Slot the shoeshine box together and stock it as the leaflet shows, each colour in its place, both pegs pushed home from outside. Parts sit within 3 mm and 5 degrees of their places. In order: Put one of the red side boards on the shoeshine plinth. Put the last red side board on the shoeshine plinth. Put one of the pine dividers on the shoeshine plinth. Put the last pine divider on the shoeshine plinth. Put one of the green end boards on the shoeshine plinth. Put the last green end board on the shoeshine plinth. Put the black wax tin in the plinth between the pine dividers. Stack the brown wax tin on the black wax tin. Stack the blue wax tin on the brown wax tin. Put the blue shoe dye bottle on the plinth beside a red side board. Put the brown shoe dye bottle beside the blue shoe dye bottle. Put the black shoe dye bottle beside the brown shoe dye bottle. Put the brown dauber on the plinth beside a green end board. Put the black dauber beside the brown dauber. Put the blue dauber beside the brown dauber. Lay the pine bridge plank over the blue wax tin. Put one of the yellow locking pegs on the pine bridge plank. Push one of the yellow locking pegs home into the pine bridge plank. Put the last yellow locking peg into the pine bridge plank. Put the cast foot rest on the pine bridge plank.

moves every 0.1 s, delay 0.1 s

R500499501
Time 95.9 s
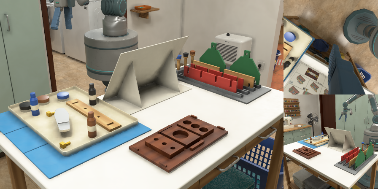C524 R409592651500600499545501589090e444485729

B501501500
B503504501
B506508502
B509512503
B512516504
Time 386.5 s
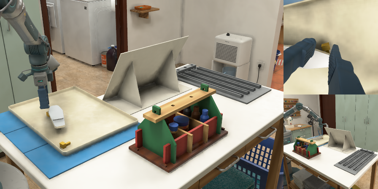C524 R398649554499600504482496598030e399530475

R499509496
R501517497
R501517498
R500511499
R498504498
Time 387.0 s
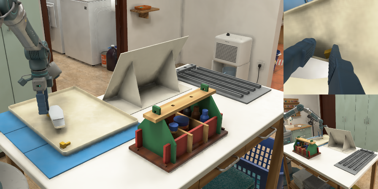C524 R398657553500600500486500599030e399534477

R496501496
R493501493
R490501491
R489501490
R488501490
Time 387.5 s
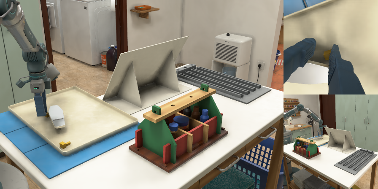C524 R395657551500600500486500599030e397533476

R488501490
R488501489
R488501489
R489500490
R492495493
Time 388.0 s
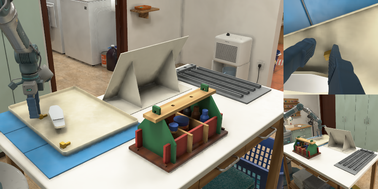C524 R389657547500600500486500599030e394530475

R497490496
R500489499501497500500
R501494500502492501500
R500497501503487501500
R501496502503484501500
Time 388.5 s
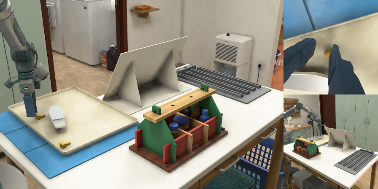C524 R388654546499600502479498598030e394527473

R500496502503483501500
R500496501503483502500
R500496501504483502500
R500496501504483502500
R500497501503483502500
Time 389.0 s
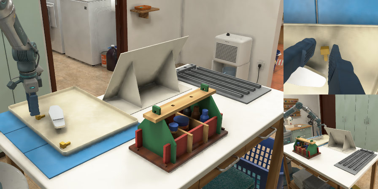C524 R388653548495600508447491584030e395525472

R500497501503484503500
R500497501502487502500
R500497500502491502500
R500497500501495501500
hold
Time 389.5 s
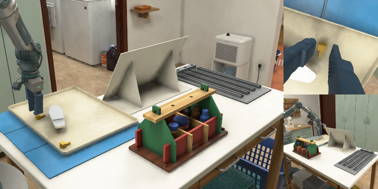C524 R388652549490599510431486571030e397525471

hold
hold
R500505498500498500500
R500511498500495500500
R501515498
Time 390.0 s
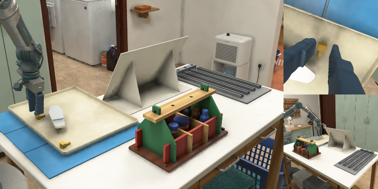C524 R388655549490599509427486567030e397526473

R501515498
R501511497501500500500
R502507497
R501503497
hold
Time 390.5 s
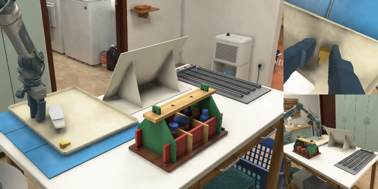C524 R389661548490599510427486567030e397529474

hold
R500498499500500500470
hold
hold
hold
R500497498
